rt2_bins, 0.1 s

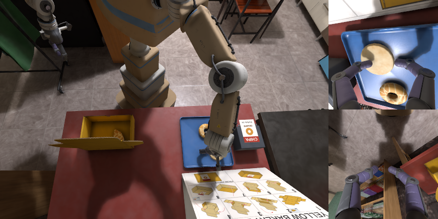R 391 -112 188, 26 0 -97, 0 100 0, 23, tips 0 -20 146, 0 19 146. L 189 728 11, -16 16 -97, 67 -70 -23, 47, tips 0 33 131, 0 -31 130. Base. Camera 450 579 800, -30 -22 -93, -68 73 5

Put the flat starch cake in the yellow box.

0 128 128 128 128 128 128 208 128 128 128 128 128 128 124 133 128 128 128 128 159 128 128 128 128 128 128 128 128 128
